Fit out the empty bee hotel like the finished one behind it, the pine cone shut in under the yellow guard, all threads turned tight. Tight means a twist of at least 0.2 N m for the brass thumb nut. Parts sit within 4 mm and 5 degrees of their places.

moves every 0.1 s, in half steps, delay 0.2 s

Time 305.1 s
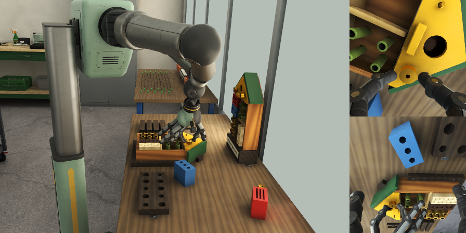C519 R515619524493595529403500477126t500425645i523603629m500574647r477603629e516518435 L522637566496600497586505551030t500525645i523398629m500477646r477400631e490538627

L496500502500394498500e491516511
L496502502500434500500
L498500500500474500500
hold
hold
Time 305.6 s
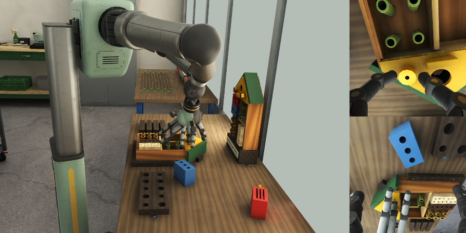C519 R515618524493595529403500477126t500425645i523603629m500574647r477603629e516517435 L522638566499600494511506599030t500525645i523397629m500477646r477400631e488542630

Lt500499500m500501500r500498498e504488500
Lt500496500m500504500e506482499
L498498502500502500500
L498498502500504500500t500499500m500501500
L498498502498522500500t500494499i500502502m500508498r500498498e506482497
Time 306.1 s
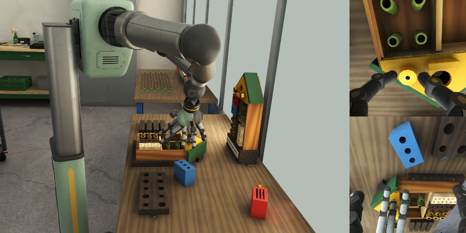C519 R515619524493595529403500477126t500425645i523603629m500574647r477603629e516518435 L522638566499600494509506599028t500524645i523397629m500478646r477400632e488541630

L498498502498544500500t500488496i500506505m500517494r500501501
L498498502500572500500t500484494m500523491r500504503
L498498500500596498500t500487495i500506505m500520492r500506505
L498498500500608498500t500488496i500506505m500518493r500506505
L496498500500610500500t500490497i500506505m500515495r500507505
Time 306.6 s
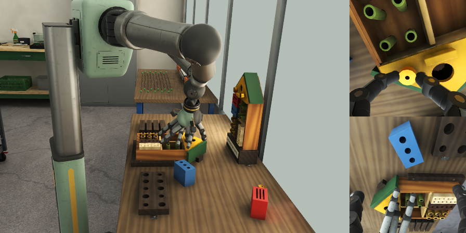C519 R515618524493595529403500477126t500425645i523603629m500574647r477603629e516517435 L522638566498600494540506591020t500519644i523402633m500481646r477403634e490536628

L498498500500610500500t500491497i500507505m500514495r500505503
L498498500500608500500t500492497m500512496
L496498502500608500500t500493498m500511497
L496498502500610500500i500503502m500510497r500497498e509482473
L496498500500610500500t500494498i500503502e504494480
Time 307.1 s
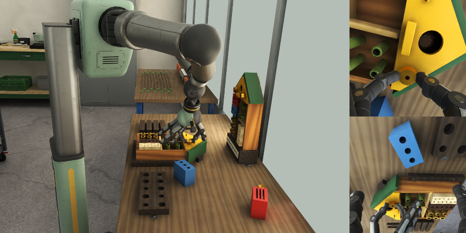C519 R515618524493595529403500477126t500425645i523603629m500574647r477603629e516517435 L522638566495600498599505515021t500520644i523410640m500481646r477414642e493527621

L496498502500608500500m500509497e501506490
L496498502500610500500t500494498m500508497e498508496
L496498502500610500500i500500499r500496497e498512500
L496498500500610500500t500495499i500499499m500507498e498516500
L496498500500610500500i500500499r500495497e495518509
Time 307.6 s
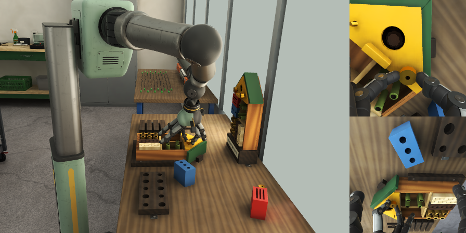C519 R515618524493595529403500477126t500425645i523603629m500574647r477603629e516518435 L522638566496600503564505424021t500520645i523414642m500481646r477415642e494525618

L496498502500608500500t500494498i500504502m500508497r500495497e497514508
L496500502500610500500m500508497e500498504
L496498502500608500500
L498498502500602500500t500495498m500506498r500498498
L498498502500564500500m500507498
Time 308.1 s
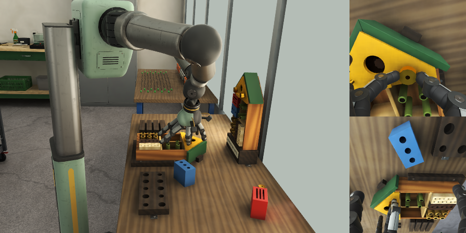C519 R515618524493595529403500477126t500425645i523603629m500574647r477603629e516518435 L522638566501600504469504405021t500520645i523417643m500481646r477411640e494528620

Lt500494498i500501500m500508497r500499499
Li500502501m500508498
Lt500496499i500499500m500505499r500496497
Lt500498499i500498499m500503499
Lt500499500i500499500m500501500r500498499
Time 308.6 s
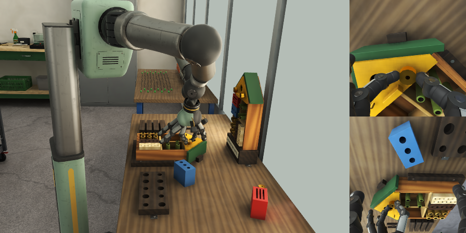C519 R515618524493595529403500477126t500425645i523603629m500574647r477603629e516518435 L522638566503600503428504431022t500520645i523419644m500481646r477413642e494523619

Lt500500499i500501500m500500499r500499500
Lt500501500m500499500
L498498502500492498500
L498498500500454498500t500501500m500499500
L498496500500410500500t500502500i500498499m500498500
L498494502498390500500i500497499r500499499
L496494502500386500500t500502500i500489494m500498500r500492494
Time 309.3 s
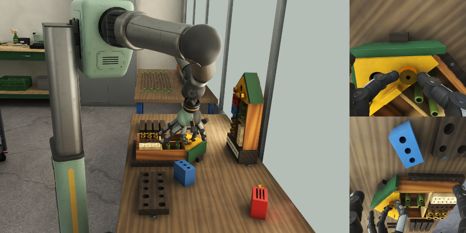C519 R515618524493595529403500477126t500425645i523603629m500574647r477603629e516518435 L522638566503600504439505421025t500522645i523419644m500480646r477413641e494524619

L496496500500384500500i500487492r500489492
L498496500500384500500i500488492r500490492
L498496502500386498500i500490493r500492494
L498498502500388498500i500493494m500499500r500494495e496516504
L498498502500386500500i500495496e500500500
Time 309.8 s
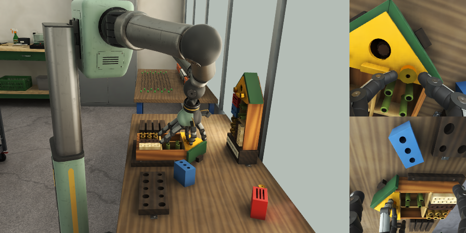C519 R515618524493595529403500477126t500425645i523603629m500574647r477603629e516518435 L522637566498600504539504408030t500525645i523406636m500477646r477404635e492534622

L498498502500384500500i500496496e497502506
L498498502500384500500i500497497r500497497e497504508
L498498502500386500500i500496496
L498500502500386500500e497506510
L496502502500386500500i500496496
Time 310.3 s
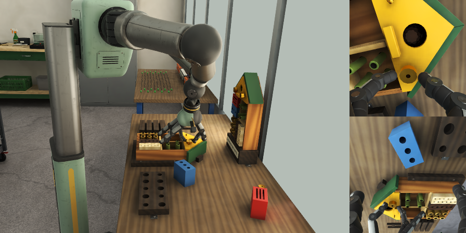C519 R515618524493595529403500477126t500425645i523603629m500574647r477603629e516517435 L522637566495600500599505490030t500525645i523401632m500476646r477401632e491536624

L498500502500386498500e494510513
L496502502500386500500e490516515
L496502502500384500500e490514515
L494504501500392500500e493510511
L498500502500432498500
